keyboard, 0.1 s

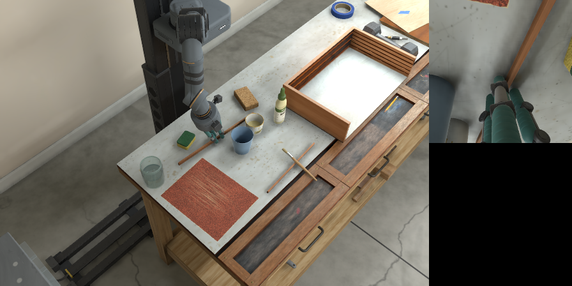R -28 1402 1127, 23 96 18, -95 26 -15, 24. Base. Camera 1421, -2 79 62, 100 3 0

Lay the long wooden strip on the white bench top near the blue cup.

> a2 r8 w1 q1 x1
